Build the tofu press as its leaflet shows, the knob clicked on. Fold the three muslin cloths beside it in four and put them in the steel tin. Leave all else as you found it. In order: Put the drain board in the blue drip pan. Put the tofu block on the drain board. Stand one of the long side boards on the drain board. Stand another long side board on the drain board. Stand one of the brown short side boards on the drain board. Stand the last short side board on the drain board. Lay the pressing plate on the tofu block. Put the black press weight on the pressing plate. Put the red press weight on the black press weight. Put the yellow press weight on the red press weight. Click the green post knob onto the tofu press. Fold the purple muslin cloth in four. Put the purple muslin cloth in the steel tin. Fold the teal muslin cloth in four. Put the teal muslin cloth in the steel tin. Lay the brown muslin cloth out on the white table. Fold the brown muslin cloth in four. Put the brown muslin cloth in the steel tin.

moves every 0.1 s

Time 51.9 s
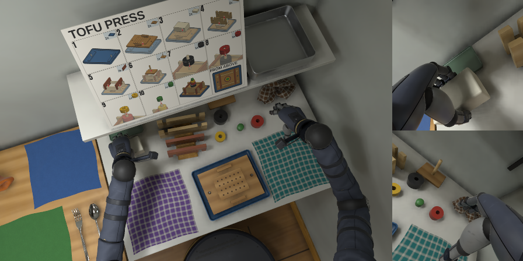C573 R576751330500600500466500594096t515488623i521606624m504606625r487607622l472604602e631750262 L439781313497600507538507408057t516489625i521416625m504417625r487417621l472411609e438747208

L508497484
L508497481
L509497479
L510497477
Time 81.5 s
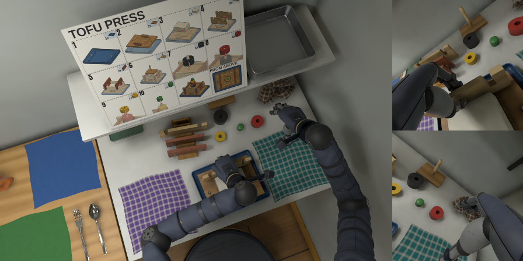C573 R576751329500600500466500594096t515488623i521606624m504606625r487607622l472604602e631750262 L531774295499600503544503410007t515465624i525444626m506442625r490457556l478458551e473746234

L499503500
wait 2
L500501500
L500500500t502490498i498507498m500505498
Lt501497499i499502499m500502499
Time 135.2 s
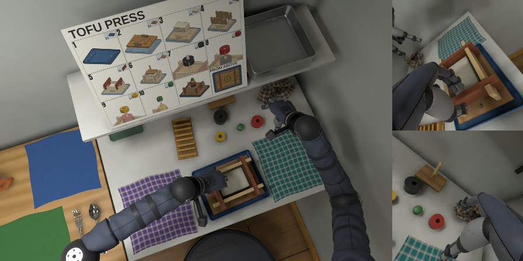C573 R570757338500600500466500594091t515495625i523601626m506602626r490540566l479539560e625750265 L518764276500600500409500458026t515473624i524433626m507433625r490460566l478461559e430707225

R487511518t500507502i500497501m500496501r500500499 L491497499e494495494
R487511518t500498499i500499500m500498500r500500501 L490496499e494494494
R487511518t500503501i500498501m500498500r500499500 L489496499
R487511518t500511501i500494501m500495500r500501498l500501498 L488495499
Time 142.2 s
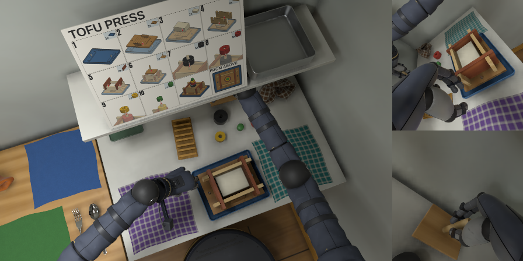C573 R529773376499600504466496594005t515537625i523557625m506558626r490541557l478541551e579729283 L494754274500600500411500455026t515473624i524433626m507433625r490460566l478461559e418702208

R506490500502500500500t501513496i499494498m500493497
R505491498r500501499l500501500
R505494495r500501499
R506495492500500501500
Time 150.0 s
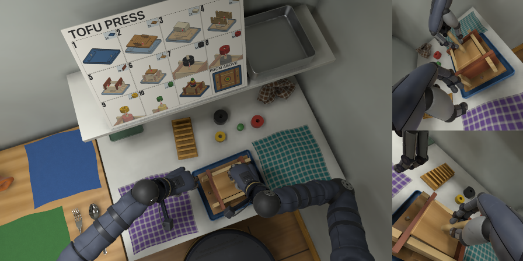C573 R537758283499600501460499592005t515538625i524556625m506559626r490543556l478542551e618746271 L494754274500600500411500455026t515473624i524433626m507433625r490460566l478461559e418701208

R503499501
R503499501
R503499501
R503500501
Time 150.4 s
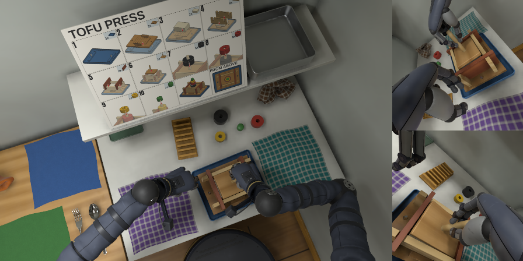C573 R538758283499600501460499592005t515538625i524556625m506559626r490543556l478542551e620746271 L494754274500600500411500455026t515473624i524433626m507433625r490460566l478461559e418701208

R503500501
hold
hold
hold
R499500500501500499500
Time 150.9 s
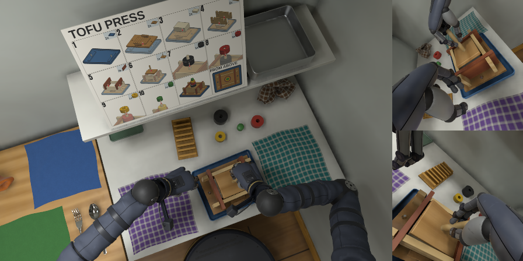C573 R539758283499600501460499592005t515538625i524556625m506559626r490543556l478542551e621746271 L494754274500600500411500455026t515473624i524433626m507433625r490460566l478461559e418701208

R498501499502500497500
R498502499502500496500
R498502499501500496500
R498501499501500497500
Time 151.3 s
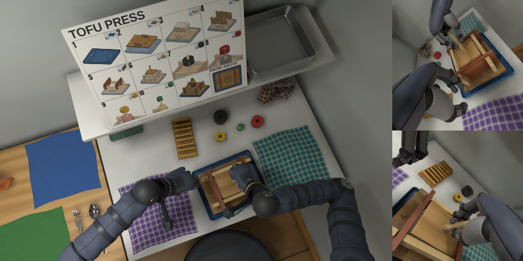C573 R538759283503600503460499592005t515538625i524556625m506559626r490543556l478542551e618746272 L494754274500600500411500455026t515473624i524433626m507433625r490460566l478461559e418701208

R498501499501501497500
R498501499502501496500
R498502498502500496500
R498502498501500496500
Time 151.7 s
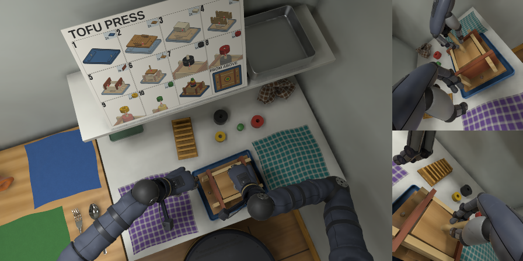C573 R537759283509599505461499592005t515538625i524556625m506559626r490543556l478542551e614746273 L494754274500600500411500455026t515473624i524433626m507433625r490460566l478461559e418701208

R498502499501500497500
R498502499501500497500
R498502499502500496500e494494506
R497502499502500496500e495488510
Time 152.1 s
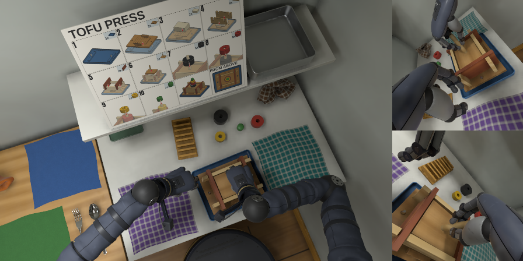C573 R537760282515599507461499592005t515537625i524556625m506559626r490543556l478542551e611745275 L494754274500600500411500455026t515473624i524433626m507433625r490460566l478461559e418701208

R497502499501500497500e496485512
R498502499501500497500e497484512
R499502499501500497500e497485510
Re498491505
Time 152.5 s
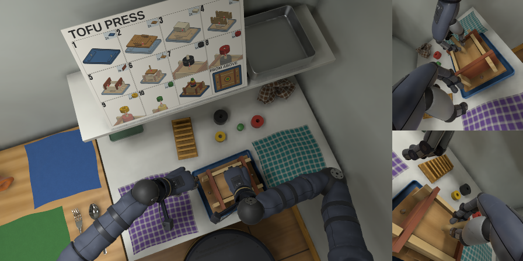C573 R536761282519598509461499592005t515538625i524556625m506559626r490543556l478542551e609738279 L494754274500600500411500455026t515473624i524433626m507433625r490460566l478461559e418701208

hold
R500501500
hold
Rt501509497m500494498
Rt500503499i500499499m500498499
R500500500t500499500i500501500m500501500
Rt500498500i500503500m500502500
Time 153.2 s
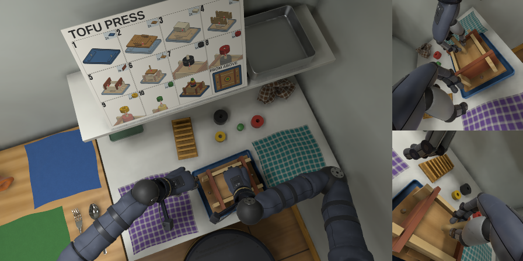C573 R536762282520598509461499592006t515536625i524557625m506559626r490543556l478542551e609738280 L494754274500600500411500455026t515473624i524433626m507433625r490460566l478461559e418701208

Rt500497500i500504500m500503500
Rt500496500i500504500m500504500
Rt500493499i500506500m500506499r500500503l501498503
Rt500495499i500504500m500503499r500499504l500499503
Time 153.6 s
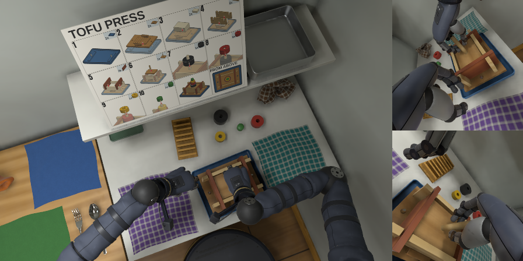C573 R536762282520598509461499592018t515531624i524563625m506565625r490543557l478541552e609738280 L494754274500600500411500455026t515473624i524433626m507433625r490460566l478461559e418701208

Rt500497500m500501500r500498507l500499504
Rr500499504l500499502
Rt500497500i500503500m500502500r500501503l501498504
Rr500500502l501499504
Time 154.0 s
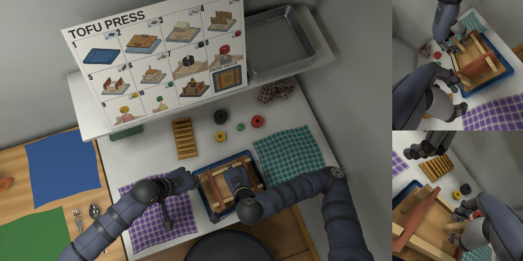C573 R536762282520598509461499592023t515528624i524565625m506566625r490542563l478539557e609738280 L494754274500600500411500455026t515473624i524433626m507433625r490460566l478461559e418701208

Rr500500502
Rl500500502
Rt501497500i500504500m500503500r500499501
Rr500499501
Rr500499501
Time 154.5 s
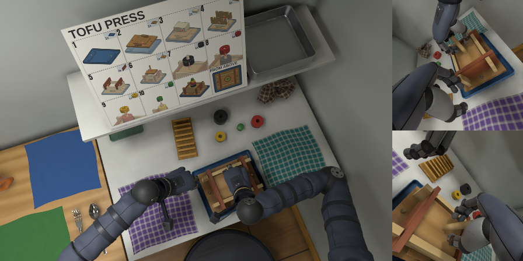C573 R536762282520598509461499592030t515525624i524570625m506569625r490541565l478539559e609738280 L494754274500600500411500455026t515473624i524433626m507433625r490460566l478461559e418701208

Rt500499500
Rr500500501
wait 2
R500496500t500491500i500508500m500509500e500495503
R501492500500500501500t500482500i500517500m500517500e501491505
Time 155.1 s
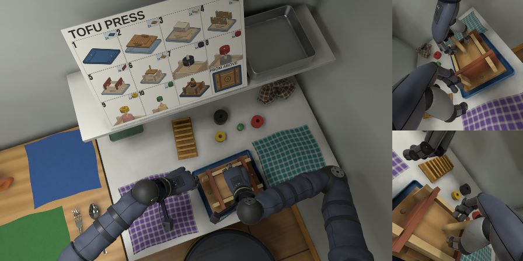C573 R536760282519598509461499592040t515520624i524575625m506575625r490540566l478539560e609737280 L494754274500600500411500455026t515473624i524433626m507433625r490460566l478461559e418701208

R501488500499501502500t500479500i500520500m500521500e502490506
R501485500498501503500e502489506
R501481501498501504500e503486506
R501478501498501504500e504483508
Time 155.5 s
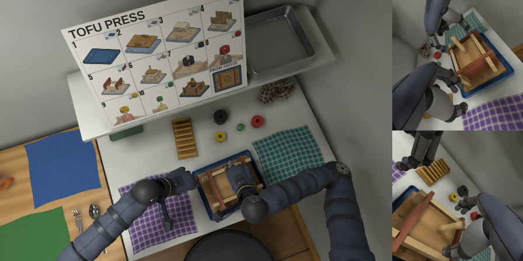C573 R536753282515599506462500592075t515502624i524592625m506592625r490540566l478539560e610732283 L494754274500600500411500455026t515473624i524433626m507433625r490460566l478461559e418701208

R502477502498501504500e504481508
R502478504498501504500e507479508
R500484510498501504500e510479506
R499491517498501504500e514478504
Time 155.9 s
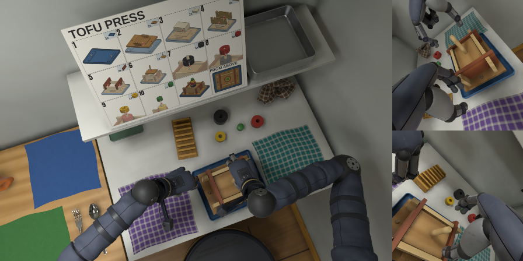C573 R536746285509600503463500593076t515501624i524592625m506592625r490540566l478539560e613723286 L494754274500600500411500455026t515473624i524433626m507433625r490460566l478461559e418701208

R499497525498501503500e517477503
R498500532499501503500e517482501 L500500500
R497502536499501504500e513493498
R497503538499501504500e511499497
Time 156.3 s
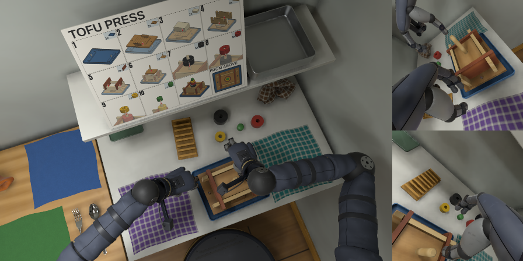C573 R535746299504600501465501594076t515501624i524592625m506593625r490540566l478539560e619716286 L494754274500600500411500455026t515473624i524433626m507433625r490460566l478461559e418701208

R497506537499501503500e508501498
R497509536500501503500e504504498
R497514535e501511497
R496517533500500502500
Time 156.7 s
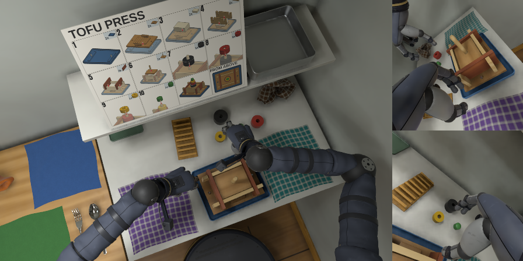C573 R533751315501600500465501594076t515501624i524592625m506593625r490540566l478539560e621718285 L494754274500600500411500455026t515473624i524433626m507433625r490460566l478461559e418702208

R496521531
R496523531
R495524530
R495524530
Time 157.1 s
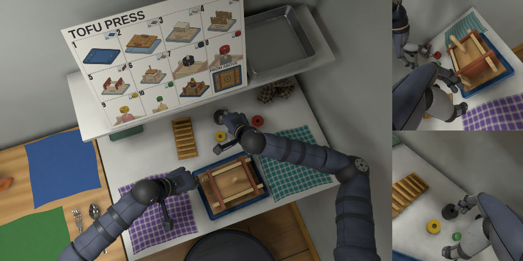C573 R531759326500600499465501594076t515501624i524592625m506593625r490540566l478539560e618722285 L494754274500600500411500455026t515473624i524433626m507433625r490460566l478461559e418701208

R495525529
R495525529
R496523528
R496522526
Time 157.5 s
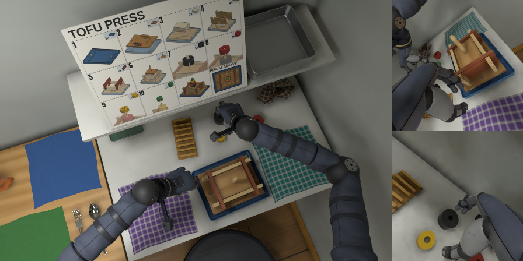C573 R529770341500600499465501594076t515501624i524592625m506593625r490540566l478539560e613725285 L494754274500600500411500455026t515473624i524433626m507433625r490460566l478461559e418701208

R496520523
R496517520e487502501
R497515516e489501501
R498513512
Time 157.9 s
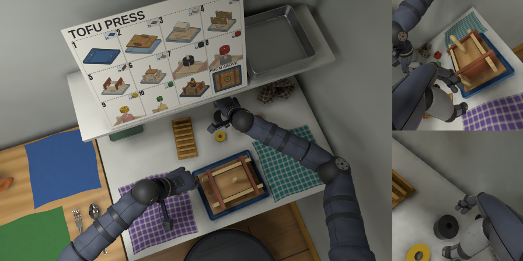C573 R528777349500600500465501594076t515501624i524592625m506593625r490540566l478539560e607726286 L494754274500600500411500455026t515473624i524433626m507433625r490460566l478461559e418701208

R499513507
R499512505
R500512503
R499512502
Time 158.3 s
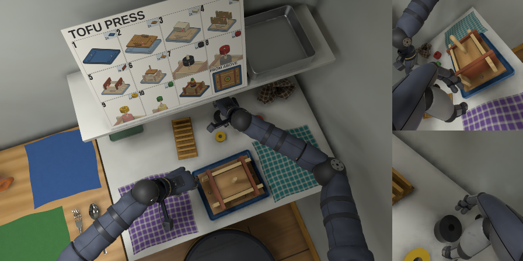C573 R528783351500600500465500594076t515501624i524592625m506593625r490540566l478539560e605728285 L494754274500600500411500455026t515473624i524433626m507433625r490460566l478461559e418701208

R499512501
R500512500
R500510500
R500507501
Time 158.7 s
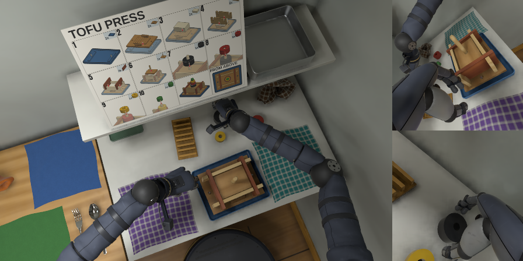C573 R527787351500600500465500594076t515501624i524592625m506593625r490540566l478539560e604730284 L494754274500600500411500455026t515473624i524433626m507433625r490460566l478461559e418701208

hold
hold
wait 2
Rt500506500i500495500m500496500
Rt500513500i500487500m500488500
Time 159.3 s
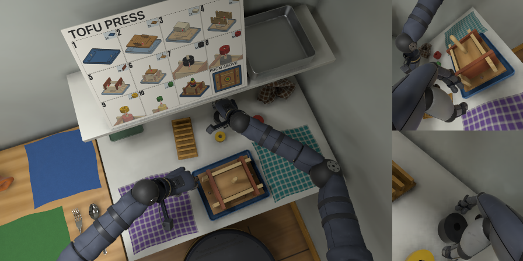C573 R527788351500600500465500594076t515501624i524592625m506592625r490540566l478539560e603731284 L494754274500600500411500455026t515473624i524433626m507433625r490460566l478461559e418701208

Rt500513500i500487500m500488500
Rt500512500i500488500m500488500
Rt500499500i500495500m500495500
Rt500499500i499500500m501500500
Rt500508499i499496499m500497499r500500499l501500499
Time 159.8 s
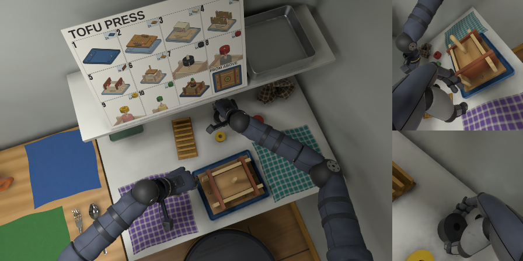C573 R527788352500600500465500594054t515510624i524579625m506580625r490540566l478539560e603731284 L494754275500600500411500455026t515473624i524433626m507433625r490460566l478461559e418701208

R500500499t501519498i499492499m500493498r500500497l501500497
Rt502525496i499489498m500490497
Rt502523497i499489499m500490498r500500497
Rt502524496i499487498m500488497r500500497l501500497
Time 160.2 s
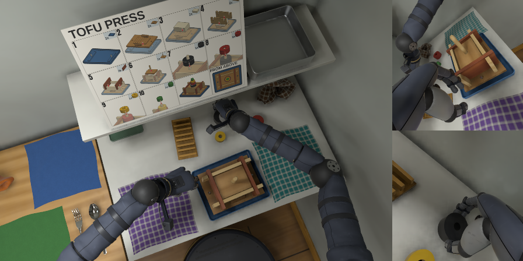C573 R528788351500600500465500594050t515514624i524579625m506579625r490540563l479539557e603731284 L494754274500600500411500455026t515473624i524433626m507433625r490460566l478461559e418701208

Rm500488498
Rr500500497
Rr500500497l500500498
hold
hold
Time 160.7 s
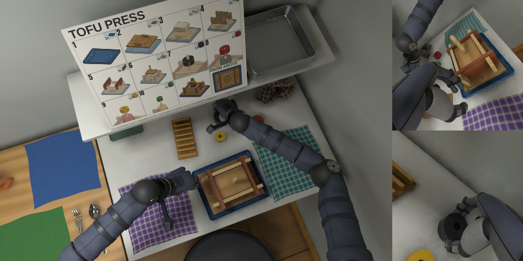C573 R528788351500600500465500594050t515514624i524578625m506579625r491540559l479539554e603731284 L494754274500600500411500455026t515473624i524433626m507433625r490460566l478461559e418701208

R500497499r500501498l500501499
R500494499
R500491500
R500488500r499501499l500501499
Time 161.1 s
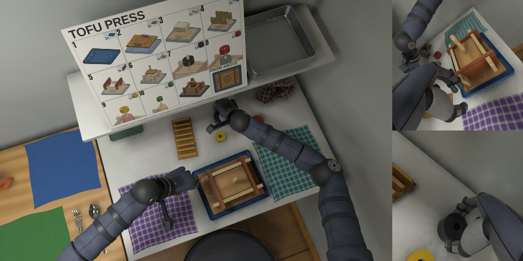C573 R527786351500600500465500594050t515513624i524578625m506579625r491541557l479540552e604730284 L494754275500600500411500455026t515473624i524433626m507433625r490460566l478461559e418701208

R501487499
R501487499
R500489499r500501499l500501499
R500492499
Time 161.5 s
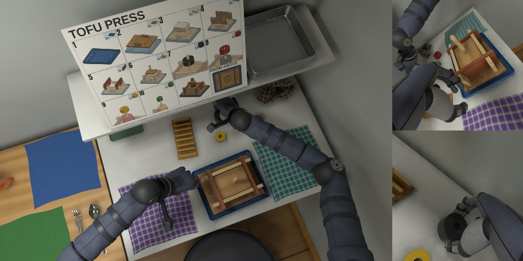C573 R528782351500600500465500594050t515513624i524578625m506579625r490542557l478541551e605729285 L494754275500600500411500455026t515473624i524433626m507433625r490460566l478461559e418701208

hold
hold
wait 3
R499497499
hold
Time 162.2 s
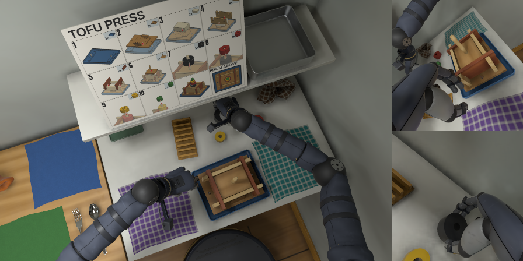C573 R528782351500600500465500594050t515513624i524578625m506579625r490542556l478542551e605729285 L494754275500600500411500455026t515473624i524433626m507433625r490460566l478461559e418701208

R500497499
hold
hold
R500495498
R500492496
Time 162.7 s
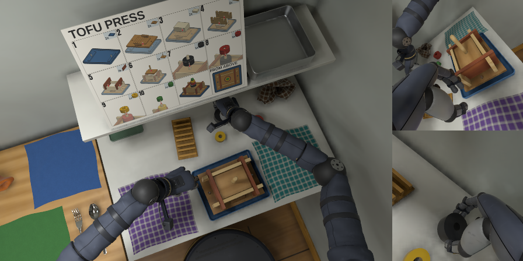C573 R528781351500600500465500594050t515513624i524578625m506579625r490542556l478542551e605728285 L494754275500600500411500455026t515473624i524433626m507433625r490460566l478461559e418701208

R501488495
R502486494
R501483493e506492503
R501481492e507491503
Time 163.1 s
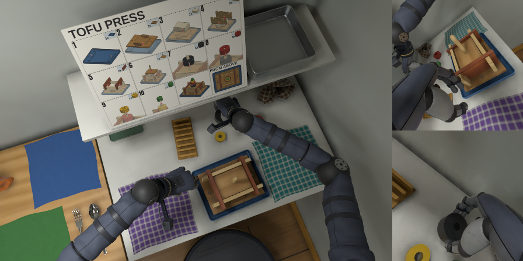C573 R528776348500600500465500594050t515513624i524578625m506579625r490542556l478542551e608727285 L494754275500600500411500455026t515473624i524433626m507433625r490460566l478461559e418701208

R501479490e507492502
R502478487e508493501
R502476483e509492501
R502476480e510492501
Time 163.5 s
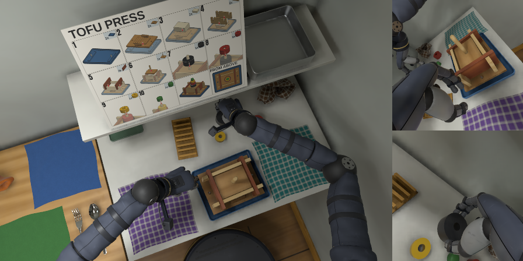C573 R529768343500600500465500594050t515513624i524578625m506579625r490542556l478542551e611724286 L494754275500600500411500455026t515473624i524433626m507433625r490460566l478461559e418701208

R502476477
R502477474
R502476473
R502476472
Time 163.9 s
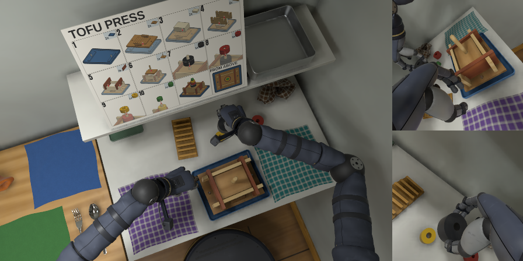C573 R529760334500600500466500594050t515513624i524578625m506579625r490542556l478542551e616721286 L494754275500600500411500455026t515473624i524433626m507433625r490460566l478461559e418701208

R502476472
R503477473
R502477473
R502478472e503491502
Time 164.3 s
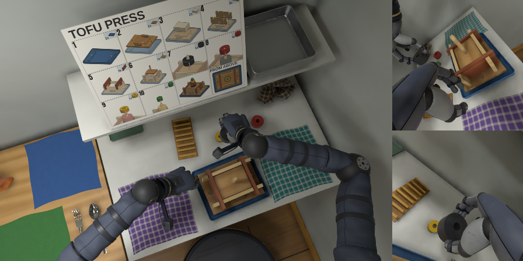C573 R531750322500600500465499594050t515513624i524578625m506579625r490542556l478542551e618719286 L494754275500600500411500455026t515473624i524433626m507433625r490460566l478461559e418701208

R502480471e502491502
R503482471e501494501
R504485470e501495501
R504489469e501496501
